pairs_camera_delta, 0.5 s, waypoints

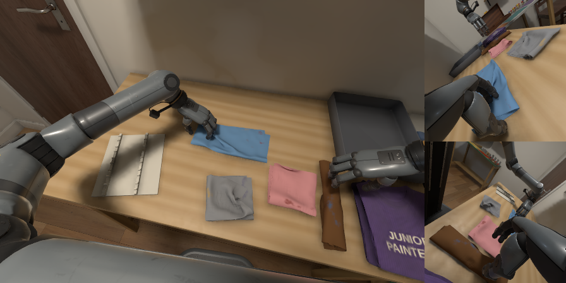R 356 108 497, 1 57 82, -97 -19 14, 60, tips 17 9 124, 27 84 125, 6 85 125, -16 85 121. L -46 -31 707, 5 58 81, -97 -16 17, 50, tips 17 -14 123, 27 -80 124, 6 -80 124, -16 -80 121. Base. Head 8 55. Camera 580, 0 -57 -82

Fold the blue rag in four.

R: rotation rx=-0.3 ry=+0.2 rz=+0.3 grip=-1 thumb thumb_x=+0 thumb_y=+0 thumb_z=+0 index index_x=+0 index_y=+0 index_z=+0 middle middle_x=+0 middle_y=+0 middle_z=+0 ring ring_x=+0 ring_y=+0 ring_z=+0 | L: position x=+0 y=+2 z=+4 thumb thumb_x=+0 thumb_y=+0 thumb_z=+0 index index_x=+0 index_y=+0 index_z=+0 middle middle_x=+0 middle_y=+0 middle_z=+0 ring ring_x=+0 ring_y=+0 ring_z=+0 | base forward=+0 left=+0 turn_left=+0.0
